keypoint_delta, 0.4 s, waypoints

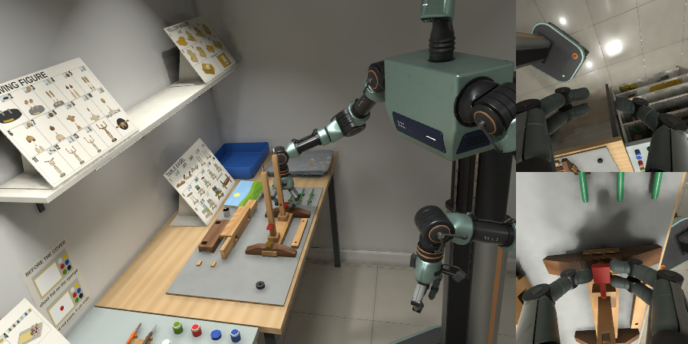R -14 934 1603, -1 100 -7, 95 -1 -31, 20, tips 0 -19 130, 12 17 131, -12 18 131. L 303 813 830, -7 100 2, -63 -3 -78, 32, tips 0 25 130, 12 -24 131, -12 -24 131. Base. Camera 992, -6 42 90, 99 15 0

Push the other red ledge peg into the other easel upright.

R501500499514500496485501505t500505497i500497498m500497498 L500500500t500501500i500500500m500500500
